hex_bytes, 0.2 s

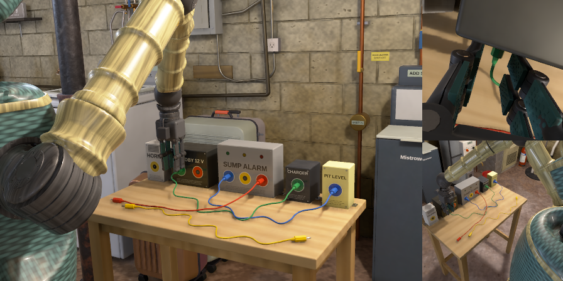R -141 425 1559, 1 100 3, 87 0 -49, 30. Camera 507, -1 22 98, 100 5 0

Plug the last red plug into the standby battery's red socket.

6C978C704816802548BA6
